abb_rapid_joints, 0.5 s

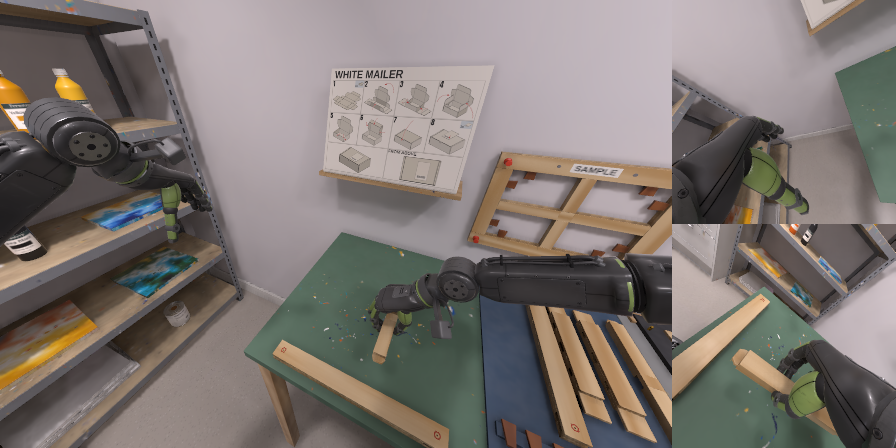R joints 104 45 -123 111 99 -29 -11, 438 -107 84, -1 -1 -100, 37 93 -1, 23, tips 15 28 124, 24 66 125, 6 66 125, -10 42 56, -22 41 51. L joints 94 64 -61 102 76 -91 35, 502 330 337, 1 0 -100, -100 0 -1, 96, tips 15 12 123, 21 -106 124, 4 -106 125, -13 -107 122, -28 -104 102. Torso joints 398. Base. Camera 112 5 588, 84 4 -54, 5 -100 0
T_ROB_R: MoveAbsJ [104.4,45.4,-123.3,110.9,98.8,-29.2,-11.1], vmax, fine, tool0;
T_ROB_R: g_MoveTo 22.7;
T_ROB_R: Set_thumb [15.1,28.4,124.0];
T_ROB_R: Set_index [23.9,66.4,124.7];
T_ROB_R: Set_middle [6.4,65.9,125.0];
T_ROB_R: Set_ring [-9.9,42.2,56.2];
T_ROB_R: Set_little [-21.7,41.3,51.0];
T_ROB_L: MoveAbsJ [94.1,63.8,-61.0,102.4,75.8,-91.3,34.6], vmax, fine, tool0;
T_ROB_L: g_MoveTo 96.0;
T_ROB_L: Set_thumb [15.0,12.0,123.1];
T_ROB_L: Set_index [21.1,-105.6,124.2];
T_ROB_L: Set_middle [4.0,-106.2,125.3];
T_ROB_L: Set_ring [-12.5,-106.9,121.5];
T_ROB_L: Set_little [-28.1,-104.4,102.2];
Set_torso [398.2];
Set_base [0.0,0.0,0.0];

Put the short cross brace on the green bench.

T_ROB_R: MoveAbsJ [100.1,36.5,-124.9,108.4,86.8,-23.4,3.3], vmax, fine, tool0;
T_ROB_R: g_MoveTo 7.8;
T_ROB_R: Set_thumb [16.5,48.4,117.8];
T_ROB_R: Set_index [22.7,57.6,122.1];
T_ROB_R: Set_middle [5.8,55.0,120.9];
T_ROB_R: Set_ring [-10.0,41.7,56.7];
T_ROB_R: Set_little [-21.2,40.9,51.4];
T_ROB_L: MoveAbsJ [94.3,63.6,-60.9,102.2,75.9,-91.5,34.6], vmax, fine, tool0;
Set_torso [396.8];
